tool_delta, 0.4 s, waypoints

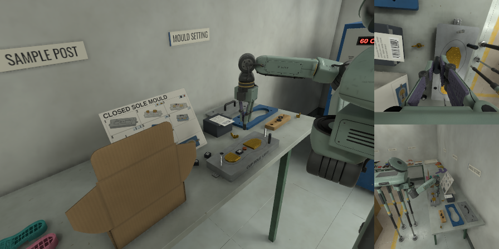R 230 391 812, 1 100 1, 69 0 -72, 14. Base. Camera 531, -4 44 90, 100 9 0

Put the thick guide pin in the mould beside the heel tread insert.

R351494515500499491493 B500500500
